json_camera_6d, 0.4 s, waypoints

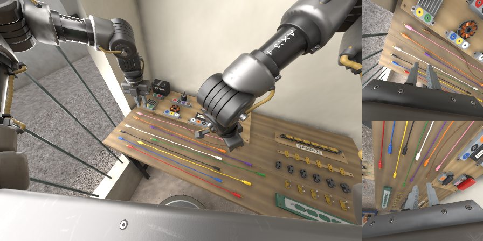R 189 82 469, 41 47 79, -30 -75 60, 21. L -191 -80 591, -1 68 74, 100 7 -5, 22. Base. Camera 578, 0 -63 -78
{"right": {"position": [0.189, 0.082, 0.469], "rotation": [-0.863, 0.477, 0.165, -0.298, -0.745, 0.597], "gripper": 0.021}, "left": {"position": [-0.191, -0.080, 0.591], "rotation": [0.084, -0.733, 0.676, 0.996, 0.071, -0.047], "gripper": 0.022}, "base": [0.000, 0.000, 0.000]}

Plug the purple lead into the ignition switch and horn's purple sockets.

{"right": {"position": [0.253, 0.122, 0.489], "rotation": [-0.838, 0.359, 0.410, -0.025, -0.777, 0.630], "gripper": 0.021}, "left": {"position": [-0.176, -0.048, 0.620], "rotation": [0.697, -0.327, 0.638, 0.683, 0.572, -0.454], "gripper": 0.022}, "base": [0.000, 0.000, 0.000]}
